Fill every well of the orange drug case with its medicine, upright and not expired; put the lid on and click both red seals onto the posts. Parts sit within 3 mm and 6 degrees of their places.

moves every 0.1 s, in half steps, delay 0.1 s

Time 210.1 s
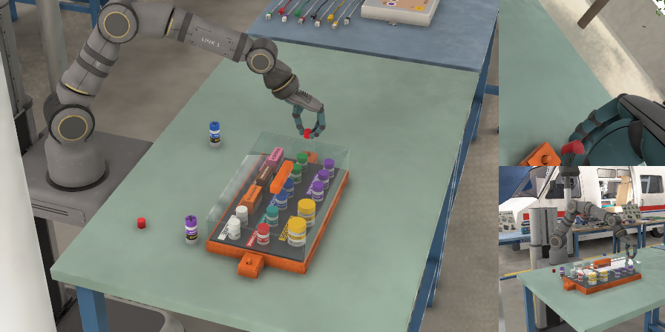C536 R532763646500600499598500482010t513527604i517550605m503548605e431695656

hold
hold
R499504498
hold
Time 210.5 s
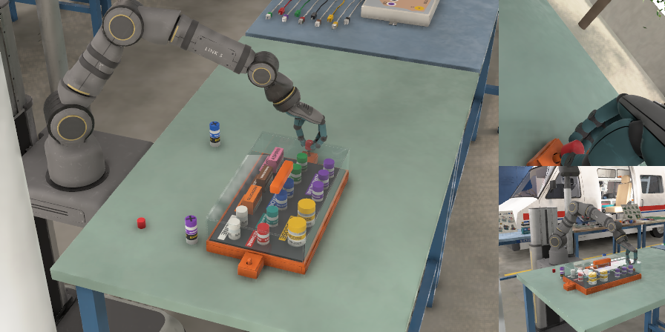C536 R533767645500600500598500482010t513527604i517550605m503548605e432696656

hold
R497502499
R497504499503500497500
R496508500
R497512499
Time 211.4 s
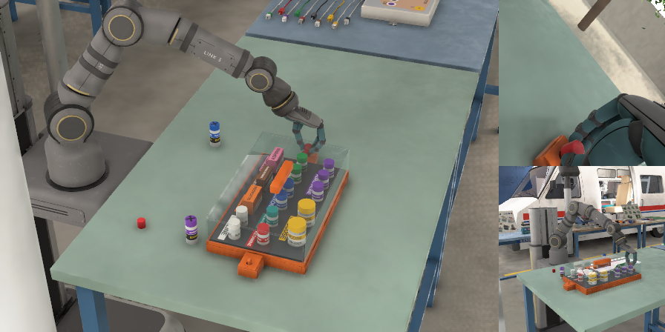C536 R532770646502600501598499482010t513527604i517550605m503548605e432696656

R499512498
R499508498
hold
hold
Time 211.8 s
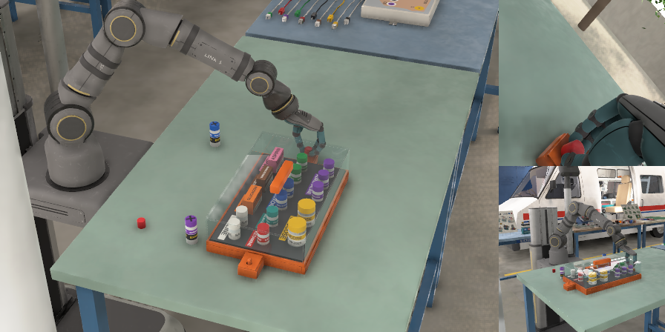C536 R532772646502600501598499482010t513527604i517550605m503548605e433696656

hold
hold
hold
R497500499
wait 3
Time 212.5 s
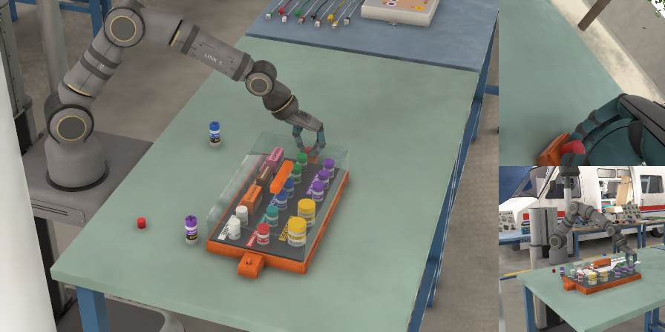C536 R532772646502600501598499482010t513527604i517550605m503548605e433696656

Rt500506499i500495499m500497499
Rt500499500i500499500m500499500
Ri500501500m500501500
Rt500498500i500502500m500502500
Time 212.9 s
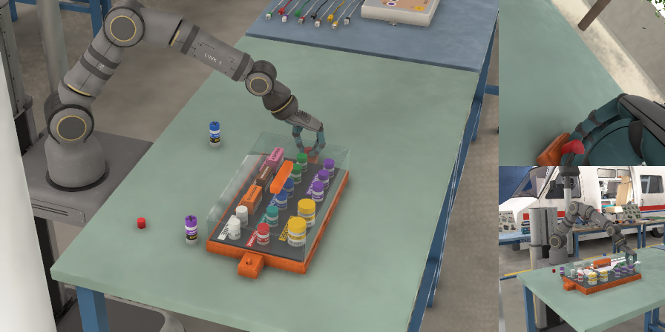C536 R532772646502600501598499482012t513526604i518551606m503549606e433696656

Rt500498500m500502500
R499498498t500497500i500503500m500503500
R499490498i499504500m500504500
R501478497t500499500
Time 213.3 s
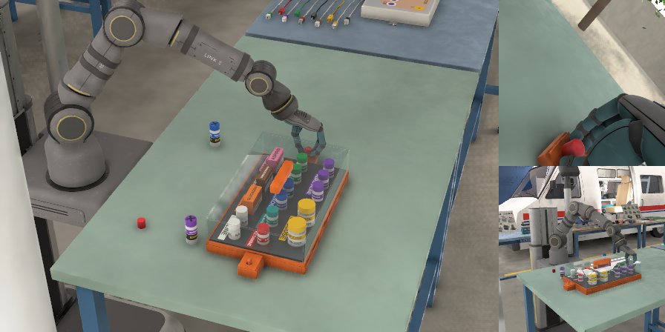C536 R532772646501600501598499482018t513523604i517554606m503553606e432696656

R501472497i500502500m500505500
R502472499
R500480500m501502500
Rt500499500
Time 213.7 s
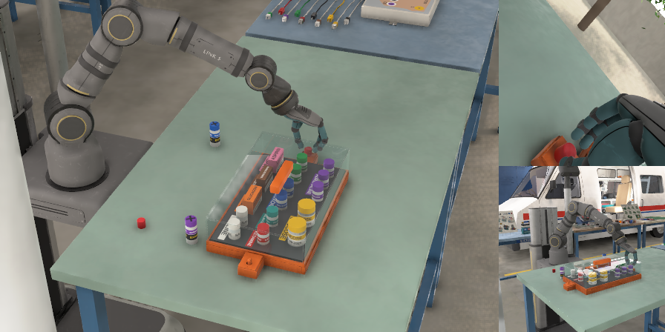C536 R532768646501600501598499482021t513523604i517556606m503557606e431696656

R499494498
hold
hold
hold
Rt500503500i500496500m500497500
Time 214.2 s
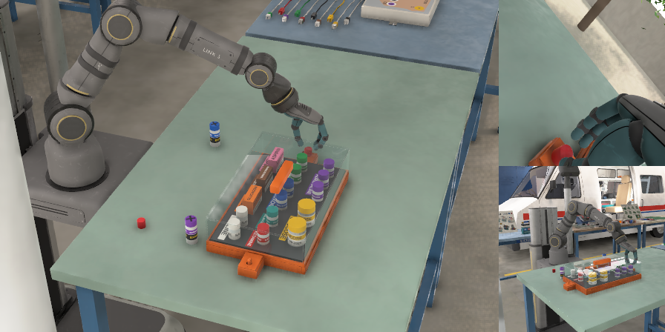C536 R532767646501600501598499482022t513522604i517556606m504557606e431695655

R499502498t500505500i500494500m500494500
R499504498i500494500
R499506498t500504500i500494499m500494499
Rt500504500i500494499m500494499
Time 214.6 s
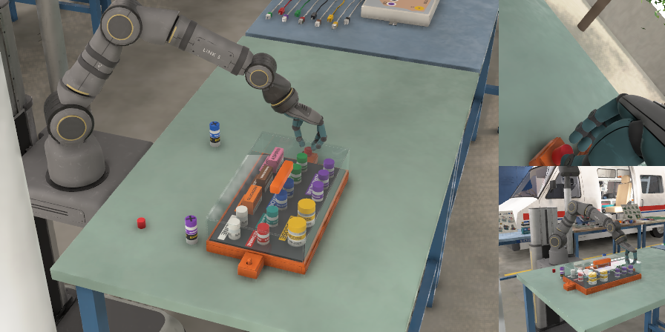C536 R532768645502600501598499482011t513526604i517550606m504551605e431696656

R500504500t500504500i500494500m500495500
R500504500t500504500m500495500
R500504500t500504500i500495500m500495500
R499510498t500504500m500495500
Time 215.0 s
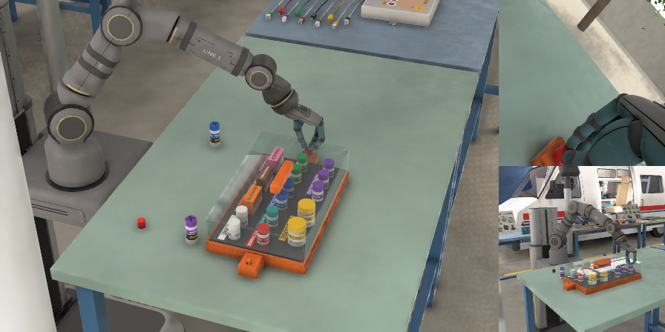C536 R532768646502600501598498482002t513531604i517544606m504546605e431696656

R499516498t499504500
R497522499t499504500
R498526501t500507498i500495498m500497499
R498532501t502523490i498484493m500491496
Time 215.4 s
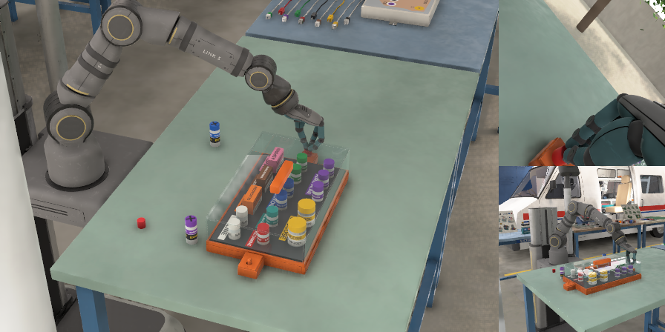C536 R532768645503600501598497482000t513533605i518542605m504544606e432696655

R498536501t505536478i497476486m501486492
Rt506539474i497475484m501486492
R503532497501500502500t506531482i497481489m501492496
R504520494t507531480i497482488m501492495
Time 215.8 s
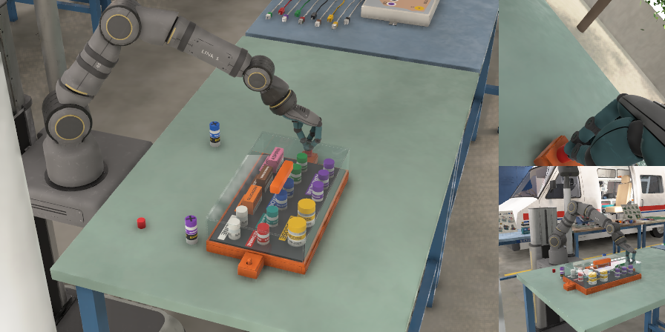C536 R531769646502600501598498482000t511538603i517536603m504538603e432696656

R504508494t508535476i497479486m501490494
R504496494i497479486
R506488493
R505486496
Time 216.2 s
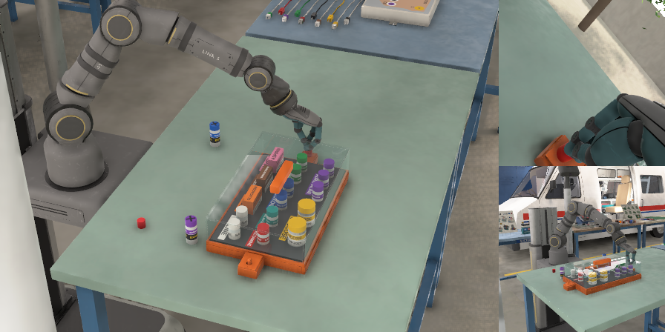C536 R532769646501600502598499482000t511540602i517536603m503539603e432696655

Rt507529482i497482489m501491495
Rt507529481i497481488
hold
Rt504515493i498491495m500496498
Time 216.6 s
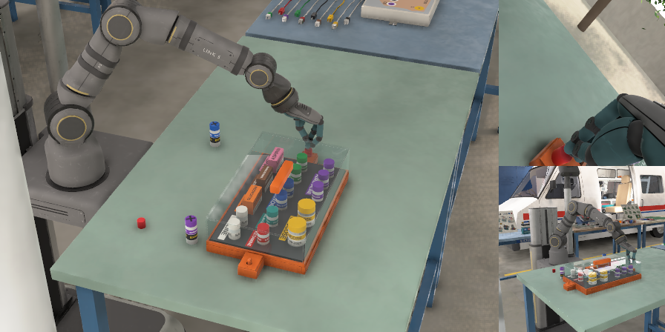C536 R532767646502600502598499482000t511540602i518537604m504539604e431695655

hold
Ri498492496
Rt503513495i498493497m501497499
Rt502510495i498495498m501498499
Rt501505498i498498499m501499500
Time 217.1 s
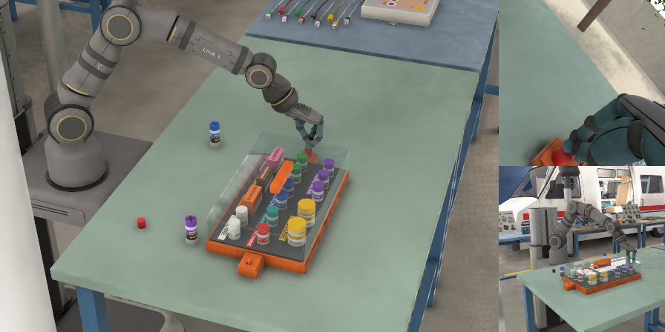C536 R532767646502600502598499482000t512541602i521538604m503539604e431695655

Rt500501499i498500500m500501500
Rt500500499i499500500
Rt499497501i500502501m499502501
Rt499498500
hold
Rt499498500
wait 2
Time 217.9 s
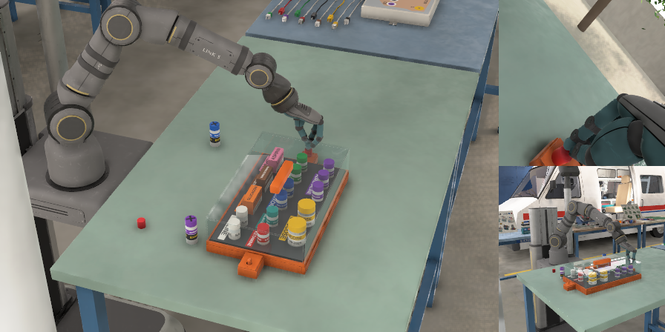C536 R532767646502600502598499482000t511539602i520541605m503540605e431695655

hold
Ri501500500
Rt499498500e501500491
R501492497t499497500i501502500m499503501
R501472497t499489501i501508502m499509502
R496446495t498479502i501519503m498519503
R487416490t499476501i502524502m499519501
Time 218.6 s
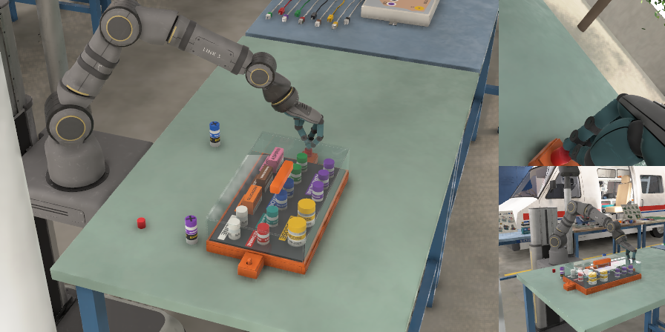C536 R532765646502600501598499482000t510534602i520542605m502545606e430695654

R469402476500498500500t500483500i501520501m500515499
R437416454500496500500t501491500i499512498m501509499
R407442433500494500500i498505498m502504499
R387470419501492502500t502500501
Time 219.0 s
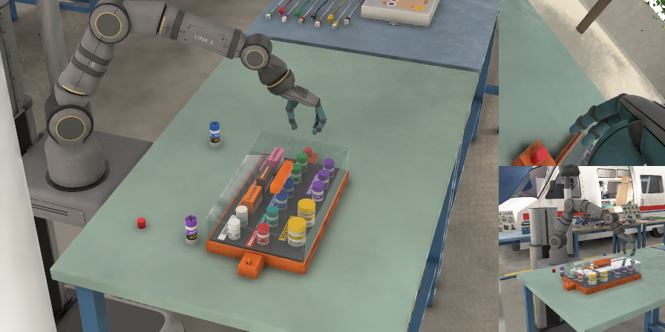C536 R526752641502600501599498483036t510514603i521563607m502563606e421690651

R378486412499492503500i498500500
R375496411499492503500i499500500
R373500410499494503500
R373500410501494502500t501501500i499499499
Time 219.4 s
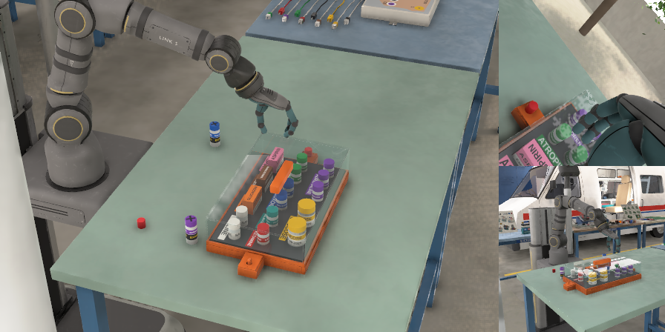C536 R507749628502600501599499487037t512515604i519564606m503564606e404685646

R373500412499492503500
R375500411499492503500
R376500413499492503500
R374502414501492502500
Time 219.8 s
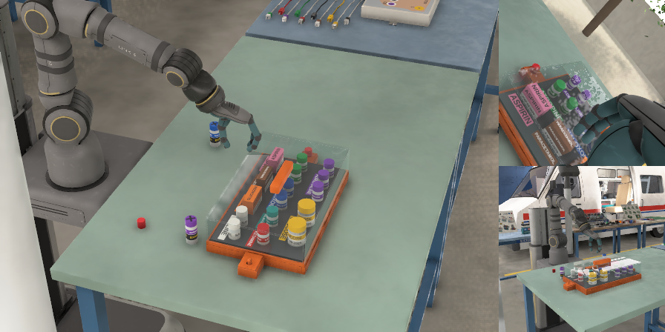C536 R487749614501600501600499491036t512515604i518563605m503564606e389685644

R372500414
R371500417498494501500
R370500420499494503500
R368502427499492503500
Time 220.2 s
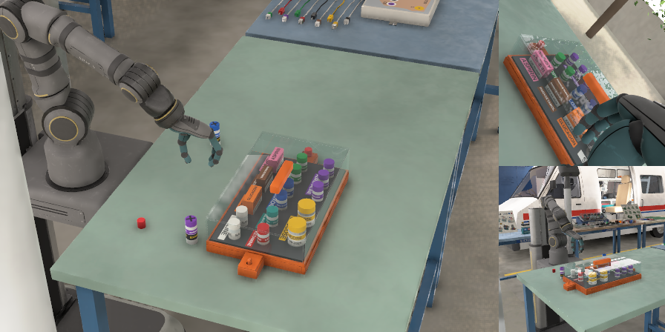C536 R467749601501600500600499495036t512515604i518563605m503564606e377687644

R370512435499492503500
R380538446
R401570461499496503500
R439600476
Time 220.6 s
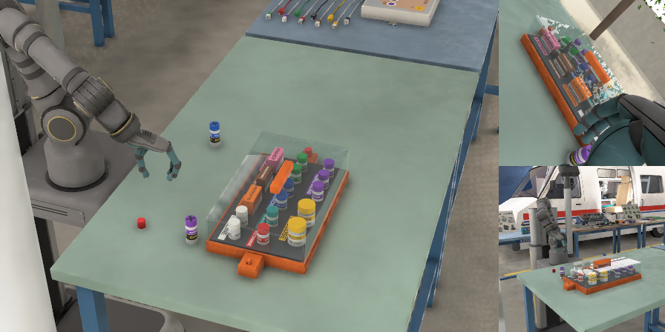C536 R447752591501600500600499499036t512515604i518563605m503564606e368691645

R470610488
R492596495
R499570498
hold
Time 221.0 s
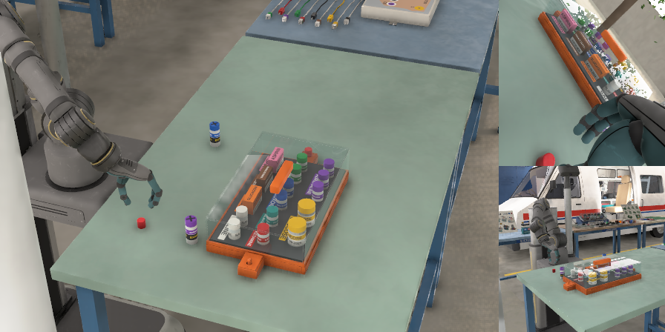C536 R441768589500600500600500500036t512515604i518563605m503564606e370690641

R502518499
hold
hold
hold
